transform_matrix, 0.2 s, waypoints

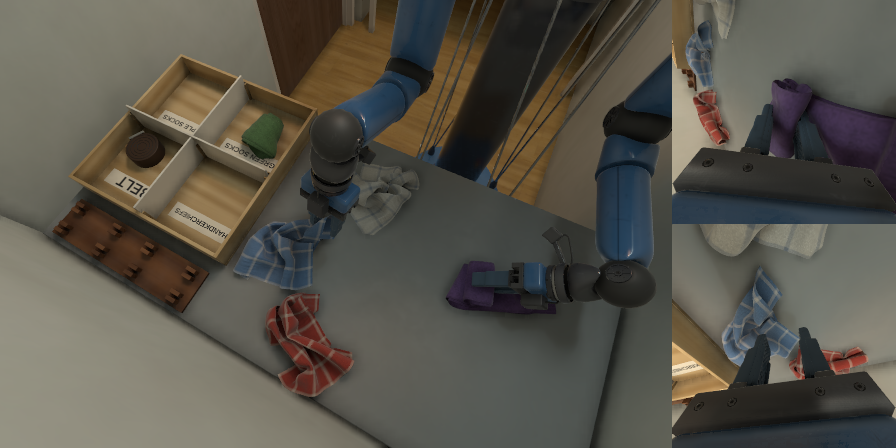R 442 -274 116, 24 -5 -97, 23 97 1, 39. L 423 62 33, 10 -71 -69, -11 69 -72, 29. Base. Camera 660 -139 731, -33 -17 -93, -36 93 -4
right matrix: -0.943 0.234 0.237 0.442 0.229 0.972 -0.051 -0.274 -0.242 0.006 -0.970 0.116; gripper: 0.039
left matrix: -0.989 -0.110 0.102 0.423 -0.150 0.685 -0.713 0.062 0.009 -0.720 -0.694 0.033; gripper: 0.029
base: 0.000 0.000 0.000

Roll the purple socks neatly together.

left matrix: -0.989 -0.109 0.103 0.422 -0.150 0.686 -0.712 0.068 0.007 -0.720 -0.694 0.034
